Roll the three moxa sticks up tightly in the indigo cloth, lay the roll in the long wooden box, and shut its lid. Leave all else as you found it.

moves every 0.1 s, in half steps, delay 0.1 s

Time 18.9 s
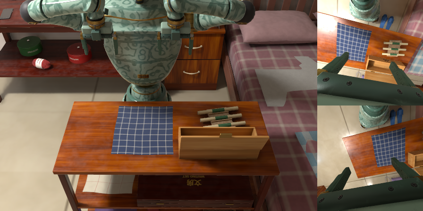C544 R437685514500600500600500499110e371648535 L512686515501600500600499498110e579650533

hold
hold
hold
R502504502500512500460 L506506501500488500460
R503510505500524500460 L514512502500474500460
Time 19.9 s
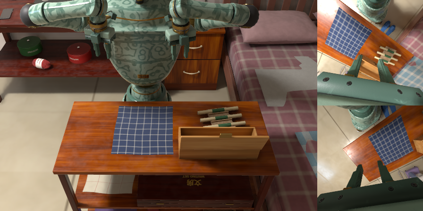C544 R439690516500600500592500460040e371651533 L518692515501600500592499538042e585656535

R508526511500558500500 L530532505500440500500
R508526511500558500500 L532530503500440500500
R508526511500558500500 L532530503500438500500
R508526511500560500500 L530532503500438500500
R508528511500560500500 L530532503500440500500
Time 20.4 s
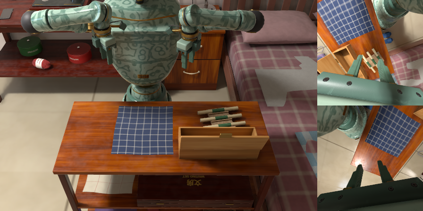C544 R441698519500600500556500417040e372657530 L527701516501600500555499583042e593664539

R506528511500560500500 L532530503500440500500
R506526511500558500500 L532530505500440500500
R508526511500558500500 L530530505500440500500
R508526511500558500500 L530530503500440500500
R508526511500560500500 L530532503500438500500
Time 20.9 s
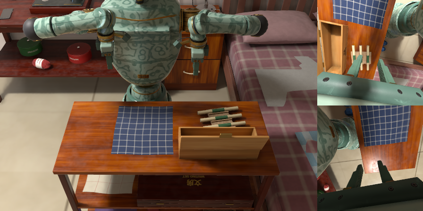C544 R443705522500600500503500400040e373663526 L535710517500600501500499600042e599671545

R508526511500558500500 L530532503500438500500
R508526511500558500500e506532485 L532530503500440500500
R508526511500560500500 L532530503500440500500
R506526511500560500500 L530532503500440500500
R506526511500558500500 L530530503498440500500
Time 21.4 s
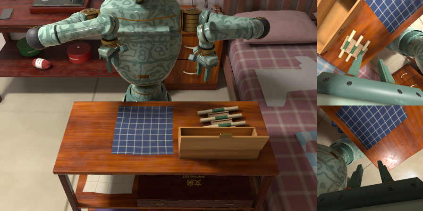C544 R446713524500600500448500415040e375670522 L544719517500600501444499583042e605679553

R508528513500558502500 L530530505500438500500
R508528511500558502500 L532532505500438500500
R508526511500558500500 L532532503500440500500
R508526511500560500500 L530530503500440498500
R508526511500560500500 L530530503500440498500
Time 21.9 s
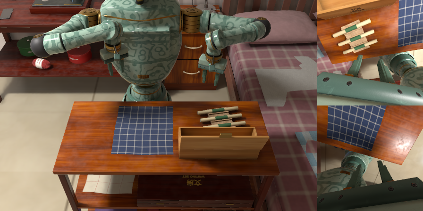C544 R448721527500600500410500456040e378678519 L553728518499600500407499537042e609684562

R508526511500558500500e511540492 L532532503500438500500
R508526511498558500500 L532530503498440500500
R508528511498558500500 L530530503498440500500
R506528511500558500500 L530532503500440500500
R506526511500560500500 L532532503500440500500
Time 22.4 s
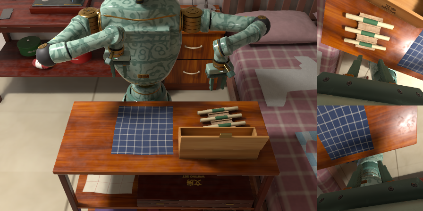C544 R450728531500600500401500511040e381688517 L561737519500600500402500479042e611686570

R508526511500560500500 L532530505500440500500
R508526511500558500500 L530530505500438500500
R508526511500558500500 L530530503500438498500
R508526511500558500500 L530530503500440498500
R506526511500558502500e512528500 L532532505498440500500
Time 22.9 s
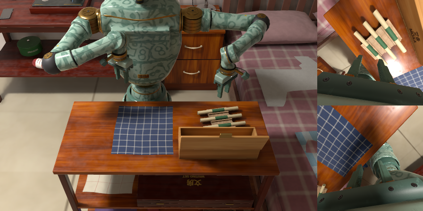C544 R452736533500600500423500563040e385698516 L569746520500600500431500428042e613687577

R508528511500558500500e510522500 L532530505498440500500
R508528511500558500500e508516499 L530530503500438500500
R508526511500558500500e510522502 L530532503500440500500
R508524511500558500500 L530530503500442500500
R506524511500552500500 L528526504500446500500
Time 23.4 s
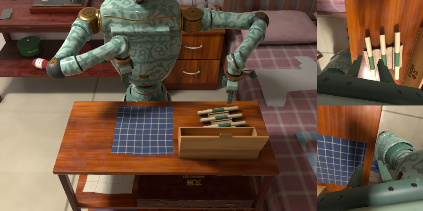C544 R455744536500600500469500595040e388705517 L578755520500600500482500402042e613687582

R505518509500540500500 L522520503500458500500
R503512505500526500500 L514514502498472500500
R502504502498512500500 L506506501498486500500
R500500502500504500500
hold
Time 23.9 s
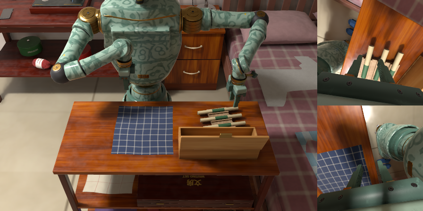C544 R456748538500600500501500600040e390711518 L583760521500600500517500401042e613687584

hold
hold
L500524502
L499548504500502498500
L497552504
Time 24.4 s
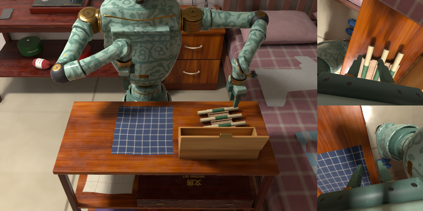C544 R456748538500600500502500600040e390711518 L583762521500600500517500401042e613687584

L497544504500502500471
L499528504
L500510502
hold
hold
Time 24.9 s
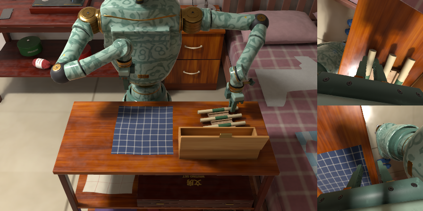C544 R456748538500600500502500600040e390711518 L582772522500600500516500401017e613689581

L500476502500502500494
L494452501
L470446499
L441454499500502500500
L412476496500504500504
